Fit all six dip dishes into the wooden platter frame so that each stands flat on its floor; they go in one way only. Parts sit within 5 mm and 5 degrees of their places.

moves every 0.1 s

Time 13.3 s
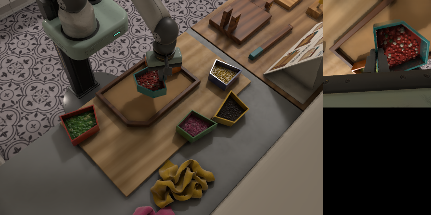C560 R507718402501600500404501473004e452615459

R467507467500469501500
R470513470500472501500
R479519479500481501500
R489520489500490501500
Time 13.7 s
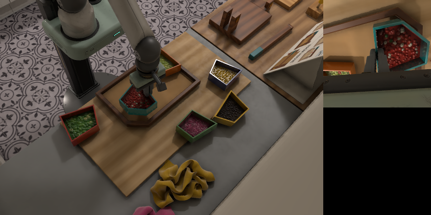C560 R496725391500600501419500441004e449616452

R496512497500495501500
hold
hold
R500499500
hold
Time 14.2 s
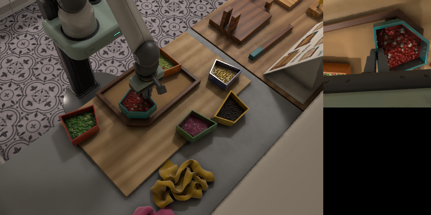C560 R495727391500600501421500439004e450617450

R500503499499500500500
R500506499
R500507499
R500507500
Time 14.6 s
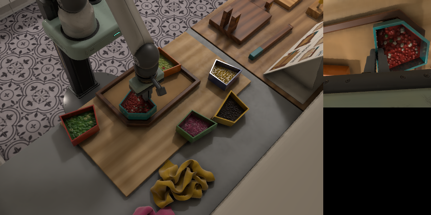C560 R495730390500600500421500439004e451618449

R500509500
R500510500
R500506500
hold
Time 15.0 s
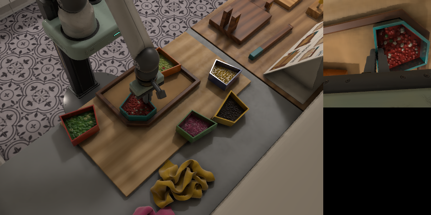C560 R495734390500600500421500439004e452619447

hold
R500501500500500500522
hold
hold
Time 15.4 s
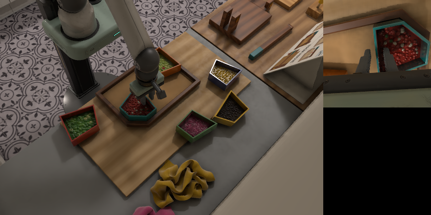C560 R495734390500600500421500439026e452620447

hold
R500493500
R501482500
R511475505
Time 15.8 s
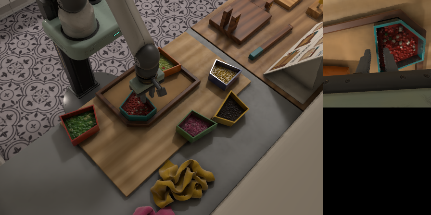C560 R496729391500600500421500439026e451618449

R530475512500498500500
R545482519500496500500
R553492522500496500500
R556499523500496500500
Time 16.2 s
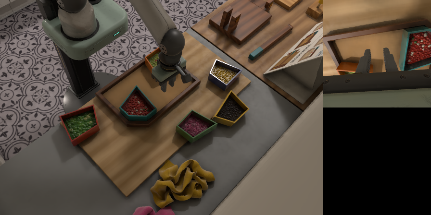C560 R513722397500600500424500435026e456619452

R557501523500496500500
R556500523500496500500
R556500523500496500500
R557501523500496499500
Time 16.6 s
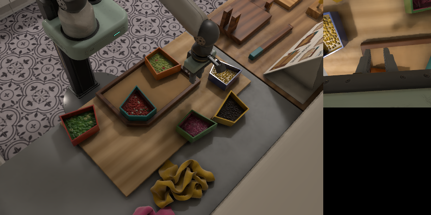C560 R542723408499600500429500430026e470627452

R556501523500496499500
R548504520500496500500
R535509515500497500500
R520510508
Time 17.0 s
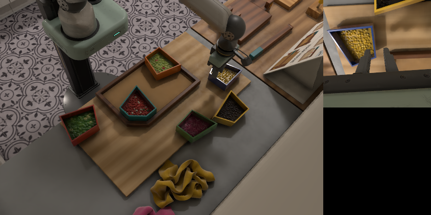C560 R561725416499600500432500427026e483637452

R508505502
hold
hold
hold
R500508500499499499500
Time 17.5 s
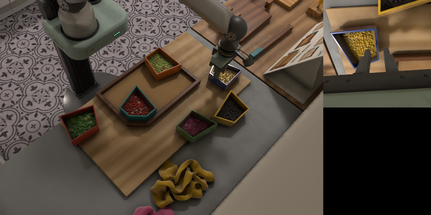C560 R562726416500600500432500427026e484638452

R500516500
R499518500
R499517500
R500515500
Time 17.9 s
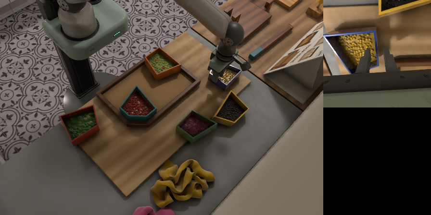C560 R561733416500600499433500426026e485640452

R500512500
R500507500
hold
hold
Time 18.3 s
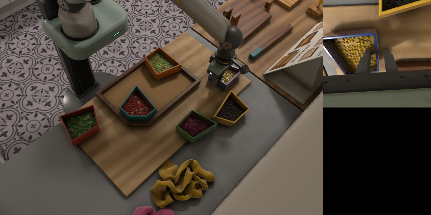C560 R561737416500600499433500426026e486641451

R500500501500500500474
hold
R500500500
hold
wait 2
